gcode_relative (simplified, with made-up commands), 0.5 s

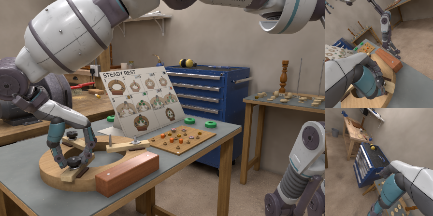R 598 53 574, 0 0 -100, 100 0 0, 119, tips 21 -14 152, 30 130 154, 6 130 155. L -251 868 79, 1 0 -100, -56 83 0, 32, tips 22 -30 153, 33 -82 155, 9 -84 154. Base. Camera -887 663 373, 97 -5 -24, -5 -100 0

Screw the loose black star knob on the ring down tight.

T2 G91 G1 X-0.4 Y0.1 Z0.5 A0.1 B0.5 C-42.5 S15.5
T2 M100 (thumb) -0.1 -7.8 -2.4
T2 M100 (index) -0.1 4.5 -1.5
T2 M100 (middle) 0.0 4.1 -1.0
